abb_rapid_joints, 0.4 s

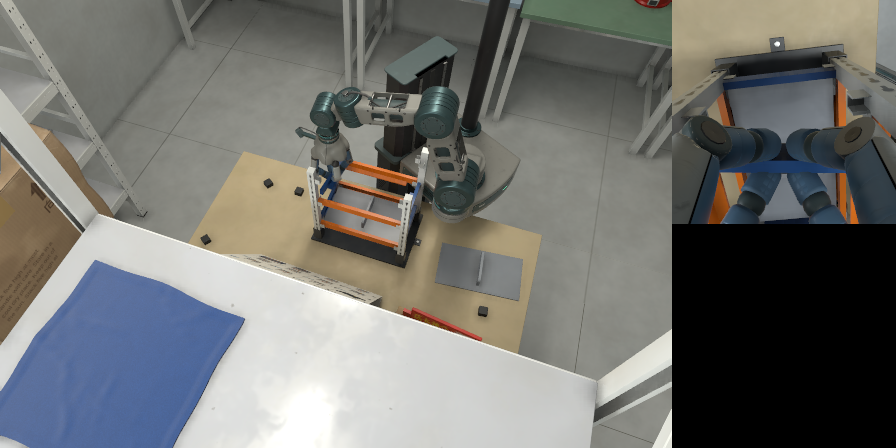R joints 59 87 11 98 -1 72 146, -152 -347 248, 2 1 -100, 37 93 2, 14, tips 0 -16 157, 16 0 157, 0 17 157, -17 0 157. Torso joints 588. Base. Camera 628 -901 1481, -43 31 -85, 63 78 -4
MoveAbsJ [58.6,87.3,11.3,97.9,-0.8,72.3,146.5], vmax, fine, tool0;
g_MoveTo 14.2;
Set_thumb [0.0,-16.3,156.5];
Set_index [15.8,0.0,157.1];
Set_middle [0.0,17.0,156.9];
Set_ring [-16.6,0.0,157.0];
Set_torso [587.9];
Set_base [0.0,0.0,0.0];

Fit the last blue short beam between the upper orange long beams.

MoveAbsJ [59.8,85.4,13.2,95.6,-0.9,72.8,147.2], vmax, fine, tool0;
g_MoveTo 0.0;
Set_thumb [0.0,-4.3,150.6];
Set_index [-3.6,0.0,146.0];
Set_middle [0.0,-2.1,145.8];
Set_ring [3.1,0.0,145.7];
Set_base [0.2,0.0,0.0];
